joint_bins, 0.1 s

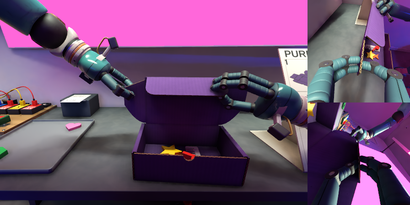R joints 30 31 -4 85 130 -59 -117, 537 -145 177, 35 91 22, -57 2 82, 0, tips 0 -7 144, 12 8 147, -12 7 146. L joints 115 47 -128 75 14 41 170, 581 51 147, 8 -76 -65, -99 -11 1, 0, tips 0 10 130, 12 -4 130, -12 -6 131. Torso joints 471. Base. Head 0 17. Camera 201 0 247, 96 0 -30, 0 -100 0

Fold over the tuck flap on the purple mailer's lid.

130 148 115 142 128 147 176 0 128 121 131 128 136 131 128 134 130 129 128 128 128 128 128 128 0 128 128 128 128 128 128 128 128 128 127 128 128 128 128 128
